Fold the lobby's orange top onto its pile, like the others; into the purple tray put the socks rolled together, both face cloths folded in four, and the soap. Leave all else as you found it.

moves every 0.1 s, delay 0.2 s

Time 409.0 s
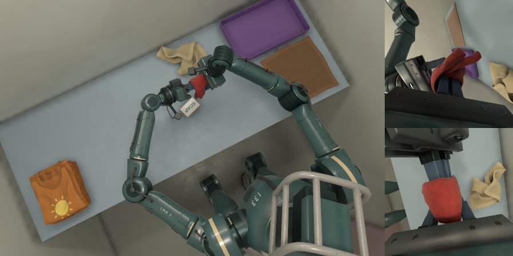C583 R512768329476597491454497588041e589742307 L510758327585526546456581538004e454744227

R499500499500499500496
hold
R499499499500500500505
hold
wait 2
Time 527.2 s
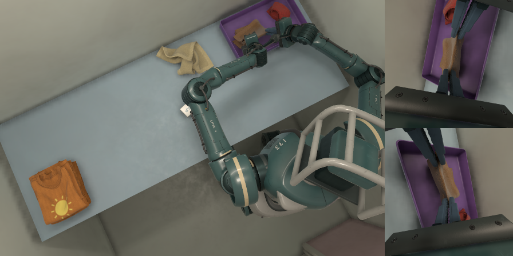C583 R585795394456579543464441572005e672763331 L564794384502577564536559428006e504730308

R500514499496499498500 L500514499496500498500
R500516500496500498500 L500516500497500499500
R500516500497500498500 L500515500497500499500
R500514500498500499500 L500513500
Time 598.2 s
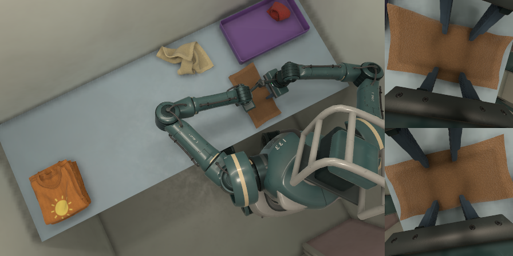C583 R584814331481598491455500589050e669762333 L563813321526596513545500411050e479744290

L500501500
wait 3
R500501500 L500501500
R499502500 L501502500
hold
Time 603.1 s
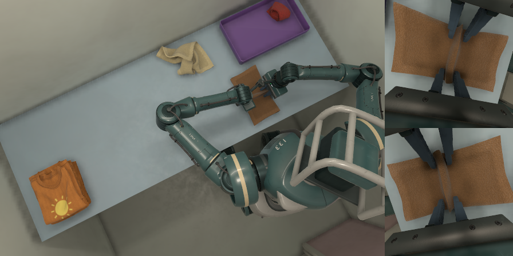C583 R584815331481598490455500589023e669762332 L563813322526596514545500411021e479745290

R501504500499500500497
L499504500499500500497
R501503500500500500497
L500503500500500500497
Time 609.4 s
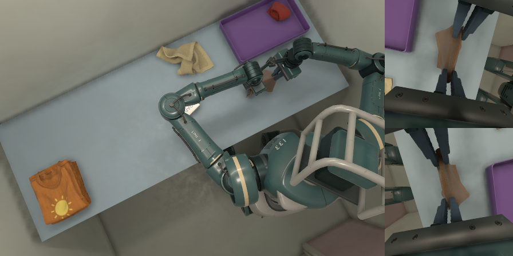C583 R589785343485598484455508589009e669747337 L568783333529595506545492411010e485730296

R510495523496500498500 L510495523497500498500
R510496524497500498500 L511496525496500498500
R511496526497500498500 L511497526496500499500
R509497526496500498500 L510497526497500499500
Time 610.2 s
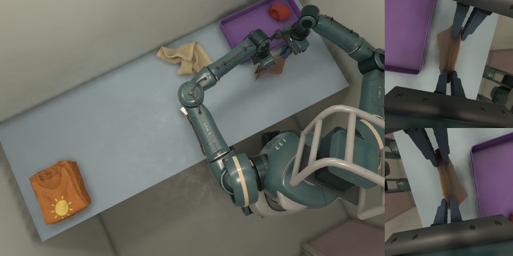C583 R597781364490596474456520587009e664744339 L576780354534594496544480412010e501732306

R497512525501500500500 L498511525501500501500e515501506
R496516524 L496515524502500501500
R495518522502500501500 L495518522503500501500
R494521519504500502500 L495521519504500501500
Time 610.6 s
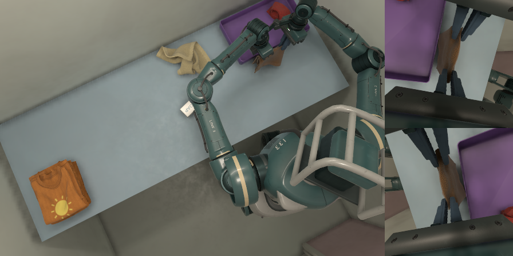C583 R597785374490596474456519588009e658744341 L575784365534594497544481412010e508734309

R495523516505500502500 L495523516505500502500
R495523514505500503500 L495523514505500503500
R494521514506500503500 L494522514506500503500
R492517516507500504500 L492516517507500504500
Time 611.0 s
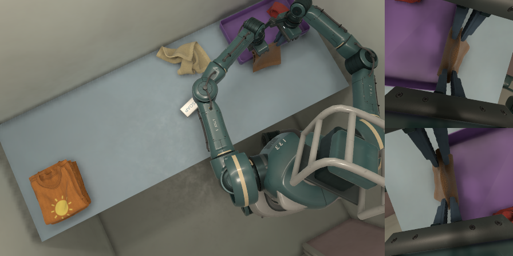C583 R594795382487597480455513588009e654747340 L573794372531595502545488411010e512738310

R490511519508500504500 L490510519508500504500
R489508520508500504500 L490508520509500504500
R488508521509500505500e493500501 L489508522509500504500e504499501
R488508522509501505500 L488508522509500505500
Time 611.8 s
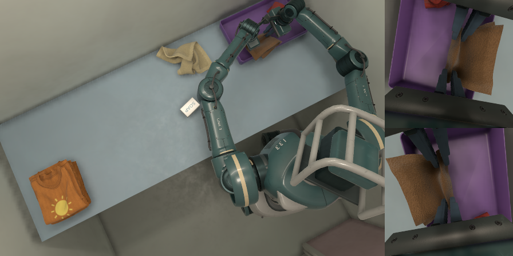C583 R585804399475597503455486588008e647750340 L564803390519595525545515412010e516741311

R486508523509500504500 L486507524509500504495
R487507521508500504500 L487507522508501504495
R488506520507500504500 L489505520507501504500
R491505516505500503500 L491504516505500503500
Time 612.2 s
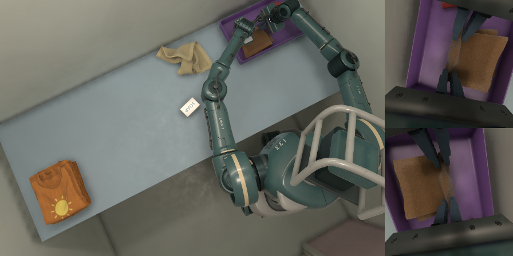C583 R579808409470594515456473586008e639751340 L558806400514592537543528414008e521744312

R493503511504500502500 L494503511504500502500
R496501506 L496501506
hold
L500500500
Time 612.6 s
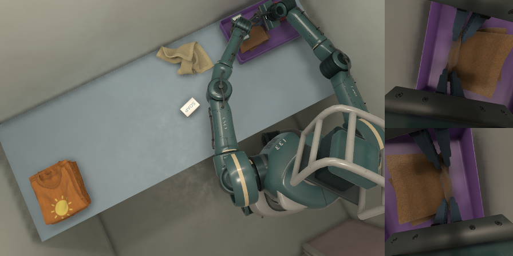C583 R577809414467592520457467584008e633751339 L555808405511590542542534416008e524745312

hold
R500501501500500501520 L500500500500499500520
R499499502502500502500 L499499502502500500500
R498498503503500502500 L499498503503500501500
R498498503503501502500 L499498503503500502500
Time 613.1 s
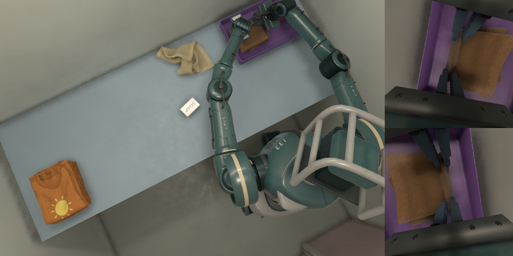C583 R576809415466592520457466584020e633752339 L555807405511590542542534416019e524745312

R498498503504501502500 L499497503503500502500
R498497504504500502500 L498497504504500501500
R498497503503500502500 L499498504504500501500
R499498502502500502500 L499499502
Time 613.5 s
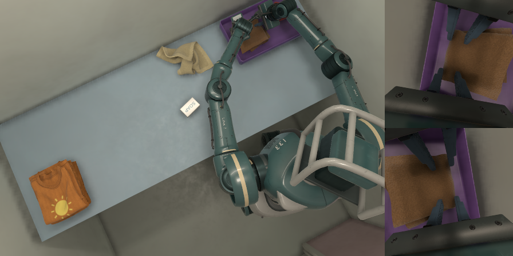C583 R576808416464590526459460582028e636753339 L555806406509588547541540418028e522744312

hold
hold
hold
R502485497499500499500 L501485497499499500500e494487500
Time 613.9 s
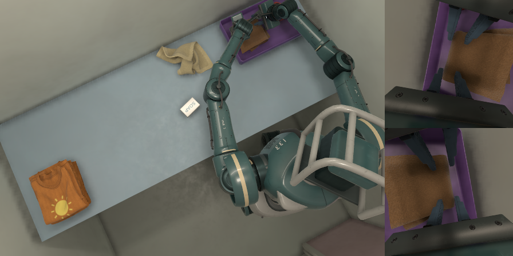C583 R575807417462588528460457581028e637753339 L554806407508587549541542419028e522744312

R504470494498500498500 L502469493498499499500e487477500
R505462493 L499461490498500499500
R504463493498500499500e512481504 L495464488498500499500
R504464494498500498500 L491466487498500499500
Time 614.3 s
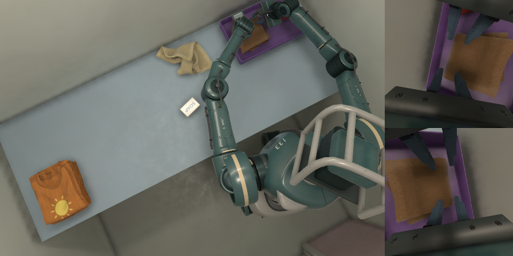C583 R576799415464589526459459582028e642749341 L555797405508587548542541419028e517737312

R504466495498500498500 L489468487498500499500
R503479497 L491479492498500499500
hold
R500501500
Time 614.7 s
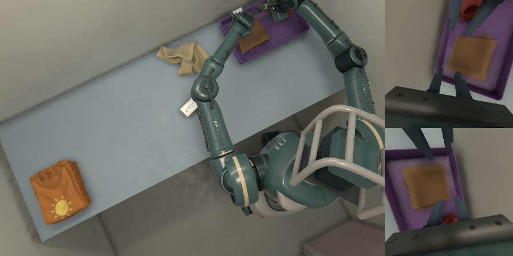C583 R578784412465591524459462583028e644742342 L551783400510588546542538418028e508730309

L501501500
hold
R499500499500500500504 L499500499500500500504
R496500496499504501500 L494500497
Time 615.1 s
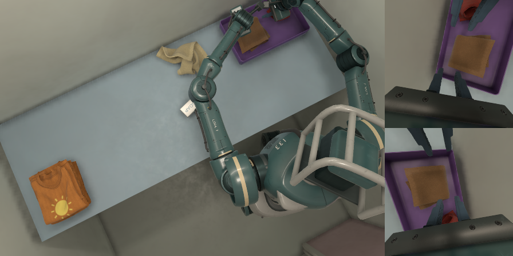C583 R578784412465591524458462583028e644742342 L551782399510589545542537417028e508730309

R493500491498508502500 L489500494499500499500
R489500485497512503500 L483500490498500499500
R486501482497515504500 L479501486497500499500e479496491
R485501481497517504500 L477502485497500499500
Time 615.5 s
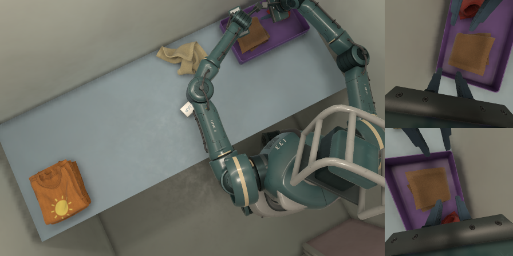C583 R576784409465591525466463587032e646743342 L547782398511589544543536417032e503730307

R484500481496517504500 L477501486497500499500
R484501481496516504500 L477501486497500499500
R484502481496516504500 L477501486497500499500
R485503481496517504500e497500500 L478502486497500499500
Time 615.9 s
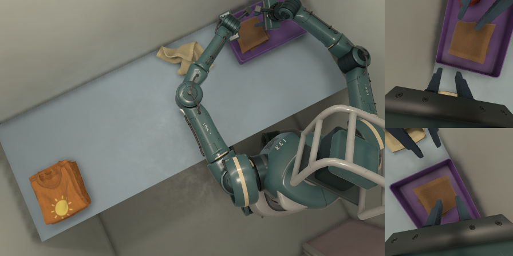C583 R569784401467590529491467594032e646745341 L537783392512591541543532416032e494729303

R485502481496517504500 L477502487497500499500
R485502482496517504500 L477502487497500499500
R486503482496517504500 L477501487497500499500
R486503482496516504500 L478502487497500499500e486499489
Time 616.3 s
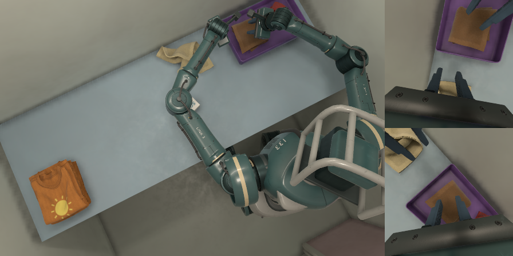C583 R562785393469590532516472595032e644745341 L527783386513592537543528414032e486730297

R485503483495516504500 L477502488497500499500e487499489
R485505483495516504500 L478503488497500499500e488499489
R485507483494516504500 L477505488496500499500
R486508482494516504500 L477505488496500499500
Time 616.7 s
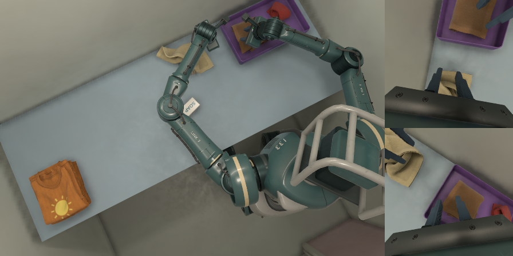C583 R556787386472590534540479589032e639747341 L518784380514593533544524413032e480730292

R486509483494516504500 L477507488497500499500
R486510483494516504500 L478509488497500499500
R486511484494516504500 L478509489497500499500
R487511485494515503500 L479508490497500499500
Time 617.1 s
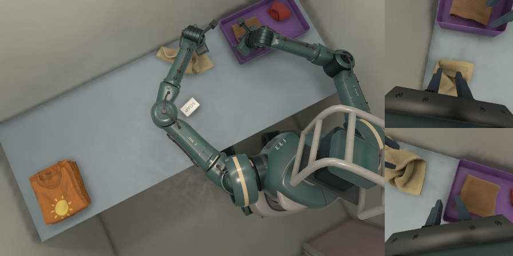C583 R550790378475591532562489578032e633751339 L508787375516595528544519412032e475731287

R488509487495513503500 L481508491
R491508489496510503500 L485507493498500500500
R494506492497507502500 L490505495
L495502498
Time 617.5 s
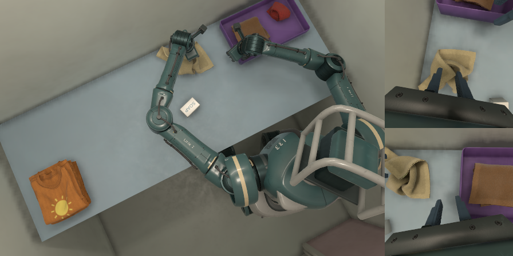C583 R544795372477593530577498564032e628754338 L499790371517595525544515412032e473733284

R499501499
R500500500500500500500
hold
R500500500
hold
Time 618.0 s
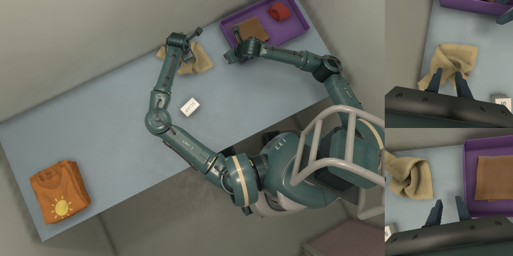C583 R543796371477593530580500560032e627755337 L497791370517596524544514411032e472734283

L501500498501499501515
L504501496504499504500
L506502493508498509500e492494489
L507503491510497512500e491492487
L508505491512498514500e493495490
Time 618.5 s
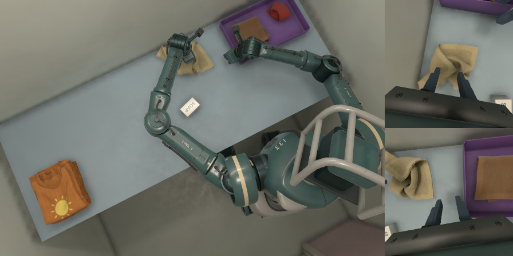C583 R543796371477593530580500560032e627755337 L498792369512595528544520413047e470733281

L507507493513498514500e496497494
L505508496513497514500e498500497
L503508499513497514500
L503509501512497513500
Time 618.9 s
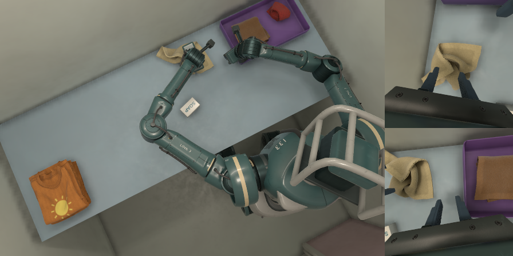C583 R543796371477593530580500560032e627755337 L501794365492589545541544420047e468731277

L502510502511496511500
L501510502510497510500
L501508503508498508500
L500505502505499504500
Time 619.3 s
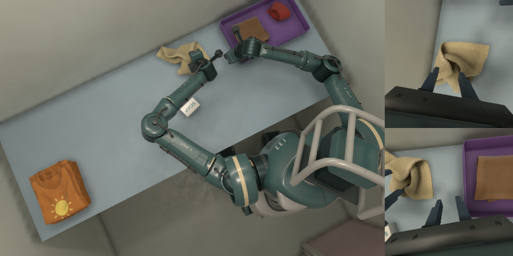C583 R543796371477593530580500560032e627755337 L502798366474576559535564432047e469735280

hold
hold
hold
hold
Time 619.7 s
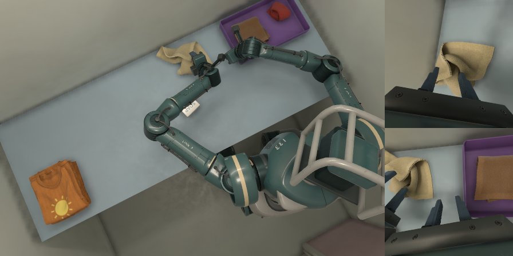C583 R543796371477593530580500560032e627755337 L502800366469571563532570437047e470737280

hold
L500499500
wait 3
L499501501
L498503502500500501500
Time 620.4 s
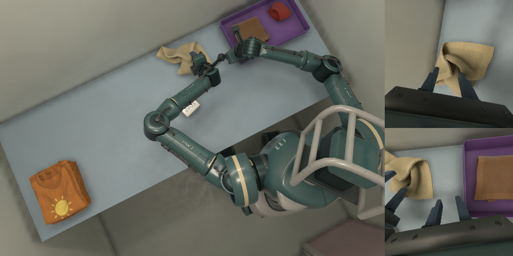C583 R543796371477593530580500560032e627755337 L502800366469571563532570437047e470736280

L498504503
L498504503
L497504503
L497504503
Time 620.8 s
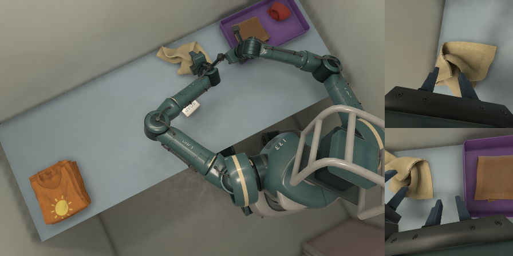C583 R543796371477593530580500560032e627755337 L501801367468571563532570437047e470737281

L498504503
L498504503
L497505503
L497505503
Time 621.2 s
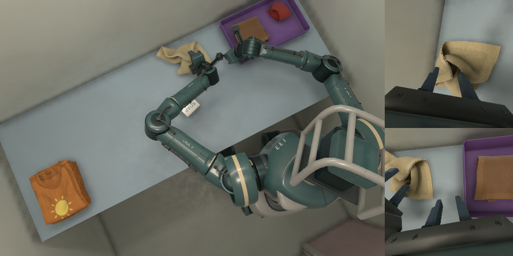C583 R543796371477593530580500560032e627755337 L500803369468571563532570437047e471738281

L497504503
L497503503
L497504503
L497504503
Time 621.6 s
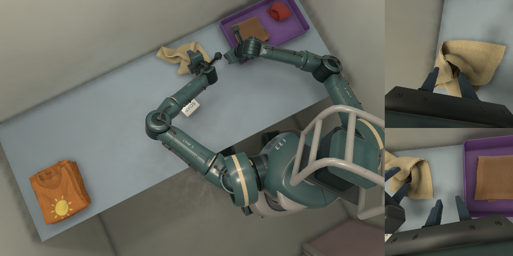C583 R543796371477593530580500560032e627755337 L499805370468571563532570437047e471739282

L497504503
L498504503
L499503502
hold
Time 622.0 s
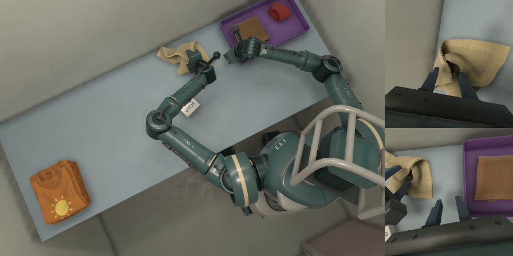C583 R543796371477593530580500560032e627755337 L498806371468571563532570437047e472740282

hold
L500500500501500501493
hold
L500501500500500500500
L500500500500500500493
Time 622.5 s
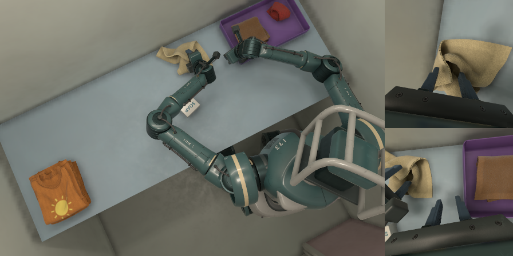C583 R543796371477593530580500560032e627755337 L498807372468570563531571437041e472740282

hold
L500500500500500500493
hold
L500500500500500500493
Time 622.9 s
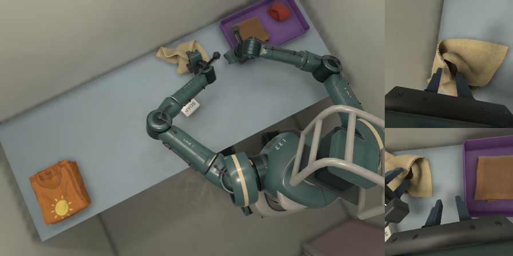C583 R543796371477593530580500560032e627755337 L498807372468570563531571437029e472740282

hold
L500500500500500500493
hold
L500500500500500500496
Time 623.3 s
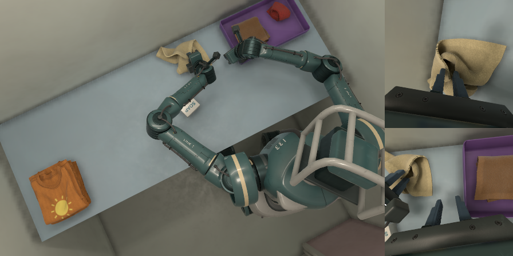C583 R543796371477593530580500560032e627755337 L498807372468570563531571437015e472740282

hold
L500500500500500500497
hold
hold
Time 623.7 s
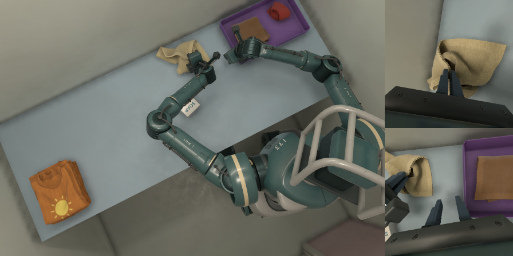C583 R543796371477593530580500560032e627755337 L498807372468570563531571437003e472740282

hold
hold
L500500500500500500504
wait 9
R499501500500501500503 L499495500499501497490
R497502499500502500500 L499490501499503494500
R495503498499504499500 L498486501499506492500
R494504498499504499500 L498485500499507490500e489486485
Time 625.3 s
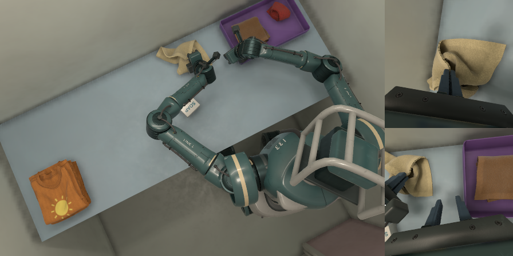C583 R542796371478593530581500559035e626755337 L498805372470572563533570436003e470739281

R492505497499504499500e490498497 L497483501498507489500
R492506497500504499500e490497497 L497484501498507489500
R491506498500504500500 L496484501498507488500
R491508498499504500500 L495486501498506488500
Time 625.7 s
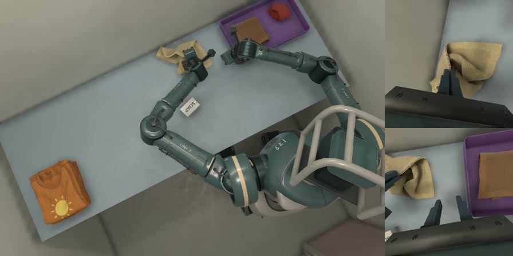C583 R540798370481594530584500554035e622754336 L497798372488576564535563431003e466733275

R490509497499504500500 L495485502498506488500
R490510498500504500500 L496487502497506489500
R491510498500503500500 L495488502497506489500
R492509498499503500500 L496490501498505490500
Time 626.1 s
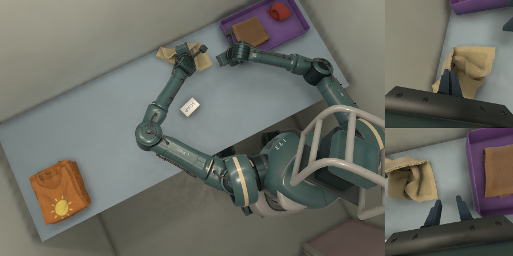C583 R535802369483594530587500549035e616755334 L494792373507578562539555426003e464731270

R493507498 L497493501499504492500
R494505499500502500500 L498495501499503495500
L499497500499502497500
hold
